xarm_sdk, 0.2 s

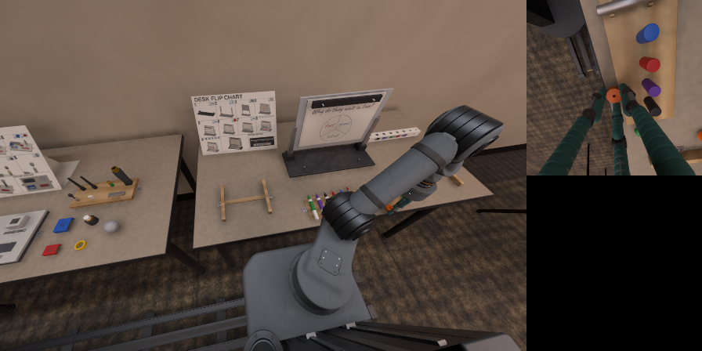R 280 -458 20, -1 0 -100, 87 50 -1, 29. Base. Camera 13 156 734, 60 -11 -79, -17 -98 0
arm.set_servo_cartesian([280.3, -458.3, 20.2, -179.5, 0.0, 119.7])
arm.set_gripper_position(196)
base.move(0.0, 0.0, 0.0)

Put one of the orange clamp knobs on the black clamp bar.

arm.set_servo_cartesian([280.7, -458.4, 42.7, -179.6, 0.2, 119.7])
arm.set_gripper_position(0)
